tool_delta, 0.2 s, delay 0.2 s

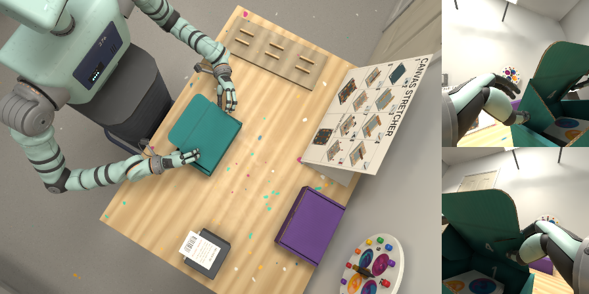R -78 931 165, 79 44 43, 59 -75 -31, 2, tips 12 30 104, 17 44 104, 4 45 104. L 18 936 313, -9 44 -89, -52 74 42, 38, tips 13 -12 104, 20 -63 104, 4 -62 104. Base. Camera 1902, 1 98 19, 100 -1 0

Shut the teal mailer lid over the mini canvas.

R500499501500500500498t502520492i500489495m500492496 L520486452477495511497t500496501i497500501m500499501 B500500500
